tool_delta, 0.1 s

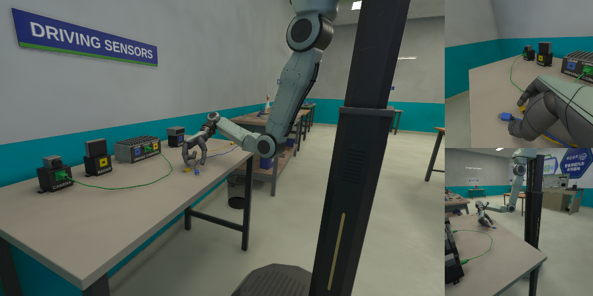R -111 311 893, 17 75 -64, -97 0 -26, 25, tips 20 26 148, 20 87 150, 8 52 90, -13 48 79. Base. Camera 351, 1 26 96, 100 -3 0

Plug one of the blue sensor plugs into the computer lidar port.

R505499518501498498495t500503500i500496500m500500500r500500500 B500500500
